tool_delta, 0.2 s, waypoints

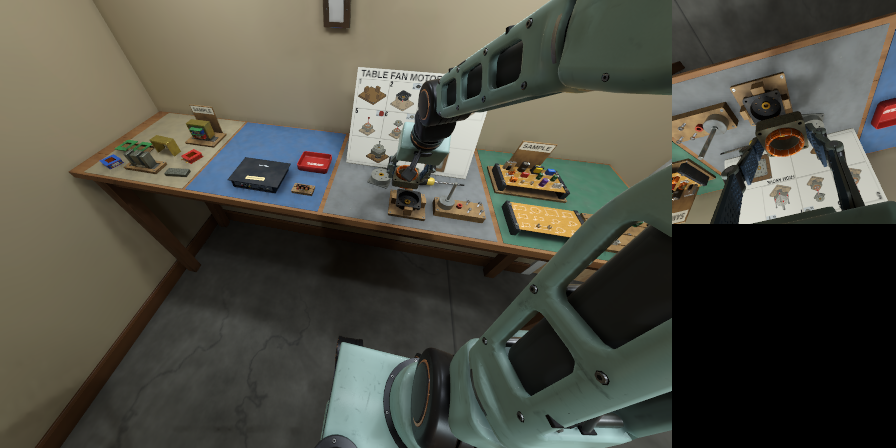R 197 406 508, 9 88 46, -98 -1 21, 72. Base. Camera 522, 0 78 63, 100 0 0

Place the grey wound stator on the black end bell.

R520480509500499497490 B500500500
